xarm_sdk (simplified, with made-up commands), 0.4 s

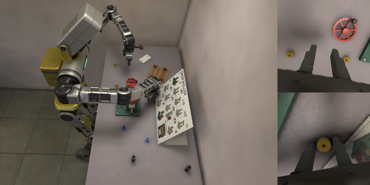R 534 -15 18, -1 0 -100, 68 73 0, 35. L 360 221 152, 0 0 -100, 2 -100 0, 29. Base. Camera 393 -799 1166, 4 59 -80, 100 2 6
right.set_servo_cartesian([534.3, -15.3, 17.6, -179.8, -0.2, 137.1])
right.set_gripper_position(274)
left.set_servo_cartesian([359.9, 220.9, 151.9, -180.0, 0.0, 1.3])
left.set_gripper_position(227)
base.move(0.0, 0.0, 0.0)

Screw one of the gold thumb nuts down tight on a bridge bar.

right.set_servo_cartesian([534.8, -15.7, 15.2, -179.8, -0.1, 137.1])
right.set_gripper_position(3)
left.set_servo_cartesian([359.9, 221.1, 151.9, -180.0, 0.0, 1.3])
